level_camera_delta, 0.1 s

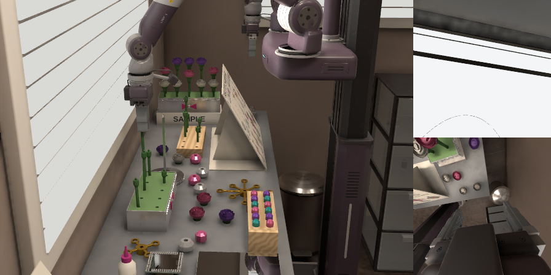R 191 468 2271, 0 100 0, 6 0 100, 94. L -178 506 1436, 1 100 0, 6 0 100, 14. Base. Camera 741, 0 35 94, 100 0 0

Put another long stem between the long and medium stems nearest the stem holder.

R500500500 L504508500500500500487 B500500500
